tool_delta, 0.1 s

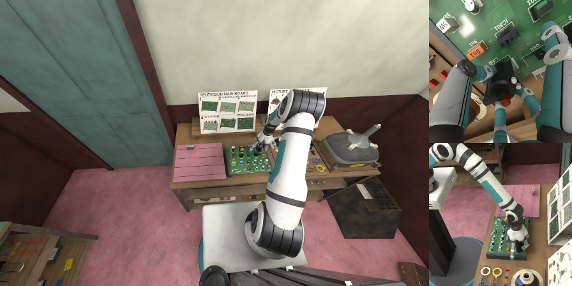R 337 831 605, 0 100 0, -10 0 99, 33, tips 0 -24 146, 89 -29 145, 15 21 146, -14 19 146, -89 -29 145. Base. Camera 909, 0 79 61, 100 0 0

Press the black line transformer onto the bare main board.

R500500498500500500499t500499500i501500500m501500500r500501500l500500500 B500500500
